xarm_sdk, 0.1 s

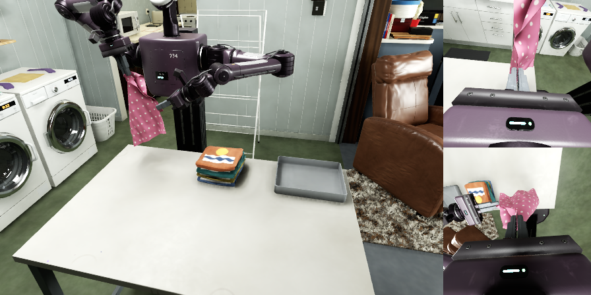R 382 -68 1211, 0 25 -97, -6 -97 -25, 3. L 382 52 1081, -1 -89 -45, -100 1 0, 2. Base. Camera 1370 522 1513, -84 -19 -51, -21 98 -1
right.set_servo_cartesian([381.5, -68.4, 1211.1, -165.7, 0.6, -3.4])
right.set_gripper_position(22)
left.set_servo_cartesian([381.9, 51.7, 1081.2, 179.8, -63.1, -90.1])
left.set_gripper_position(18)
base.move(0.0, 0.0, 0.0)

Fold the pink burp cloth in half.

right.set_servo_cartesian([380.5, -68.2, 1211.7, -165.7, 0.6, -3.4])
right.set_gripper_position(30)
left.set_servo_cartesian([381.0, 51.8, 1081.5, 179.9, -63.2, -90.3])
left.set_gripper_position(39)
base.move(0.0, 0.1, 0.0)
